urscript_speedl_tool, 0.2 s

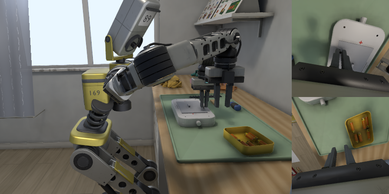R 247 221 692, 0 100 0, 100 0 1, 24. L 255 304 943, 0 100 0, -100 0 -1, 8. Base. Camera 383, -1 27 96, 100 2 0

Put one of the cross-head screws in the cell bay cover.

speedl(in_tool([0.000, 0.000, 0.000, 0.00, 0.00, 0.00]), a=5) # right
rq_move(199) # right
speedl(in_tool([-0.006, -0.005, 0.022, 0.00, 0.00, 0.00]), a=5) # left
rq_move(255) # left
set_base([0.000, 0.000, 0.00])
